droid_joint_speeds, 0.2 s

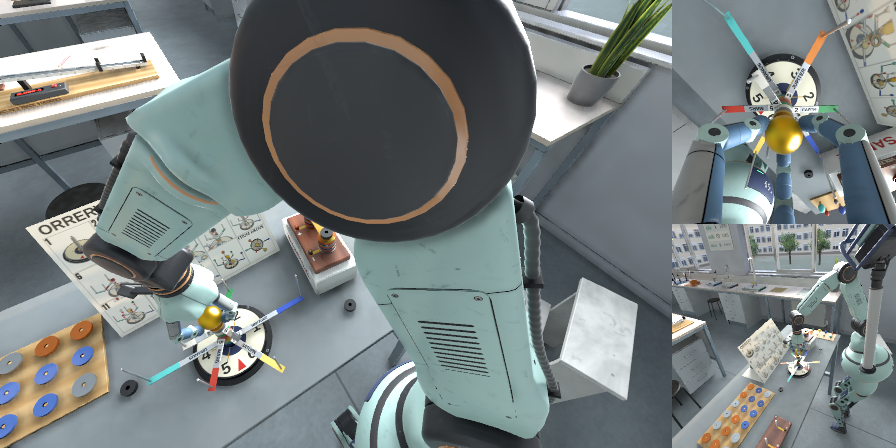R joints -38 15 115 -6 45 105, 333 257 1012, 1 -1 -100, 45 -89 1, 38, tips 0 -27 146, 23 14 146, -24 13 147. Torso joints 294. Base. Camera 34 168 1540, 52 -34 -78, -55 -84 0

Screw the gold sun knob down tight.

[0.01, 0.00, 0.01, 0.04, -0.01, 2.19, 0.83, 0.000, 0.000, 0.000, 0.000, 0.000, 0.000, 0.000, 0.000, 0.000, 0.000, 0.000, 0.000, 0.00]
